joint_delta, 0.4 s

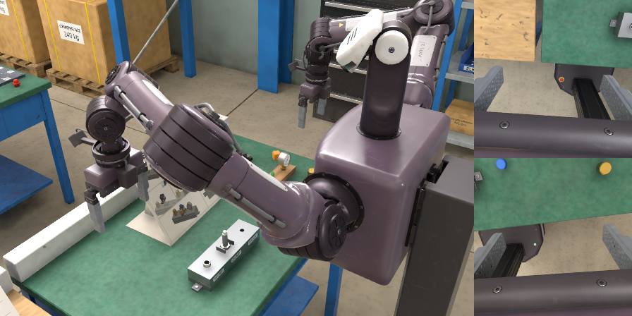R joints -4 125 -1 111 -67 31 121, 404 -432 340, 4 4 -100, -4 -100 -4, 110. L joints -18 141 29 104 -76 46 132, 449 308 445, 0 0 -100, 0 -100 0, 110. Torso joints 817. Base. Camera -197 805 1064, 49 -68 -54, -82 -57 -2

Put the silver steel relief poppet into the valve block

R608431364469514482441500 L499500500500500500500500 B500500500
